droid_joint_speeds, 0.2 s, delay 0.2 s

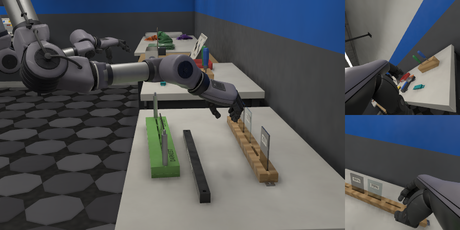R joints -1 35 90 28 -35 41, 541 -486 164, 38 29 -88, 84 -51 20, 23, tips 15 28 124, 22 65 125, 5 66 125, -12 66 122, -32 67 109. L joints 5 2 93 -31 -29 26, 599 334 227, 55 25 -80, -80 -11 -59, 96, tips 15 12 123, 26 -105 124, 5 -106 125, -16 -106 122, -40 -102 103. Torso joints 643. Base. Camera -157 -1314 472, 51 81 -28, 84 -54 -2

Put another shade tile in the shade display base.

[0.63, 0.02, -0.86, 0.53, 0.09, -0.75, 0.76, 0.000, 0.000, 0.000, 0.000, 0.000, 0.000, 0.000, 0.000, 0.000, 0.000, 0.000, 0.000, 0.000, 0.000, 0.000, 0.00, 0.00, 0.00, 0.00, 0.00, 0.00, 0.00, 0.000, 0.000, 0.000, 0.000, 0.000, 0.000, 0.000, 0.000, 0.000, 0.000, 0.000, 0.000, 0.000, 0.000, 0.000, 0.000, 0.000, 0.000, 0.00]
